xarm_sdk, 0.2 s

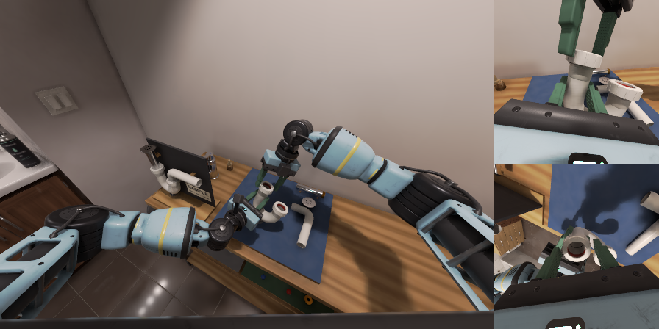R 500 -77 1027, -11 36 -93, 7 -93 -37, 61. L 496 -58 972, 76 -63 -14, -65 -73 -20, 35. Base. Camera 106 -1 1447, 77 -1 -64, -1 -100 0
right.set_servo_cartesian([500.0, -77.4, 1027.1, -158.2, 4.2, 6.1])
right.set_gripper_position(474)
left.set_servo_cartesian([495.6, -58.1, 971.7, -125.5, -75.6, -95.1])
left.set_gripper_position(268)
base.move(0.0, 0.0, 0.0)

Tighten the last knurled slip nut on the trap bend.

right.set_servo_cartesian([499.9, -77.4, 1028.0, -158.3, 4.0, 5.8])
left.set_servo_cartesian([495.3, -58.6, 971.9, -124.7, -75.6, -95.7])
left.set_gripper_position(191)
base.move(0.0, -0.1, 0.0)
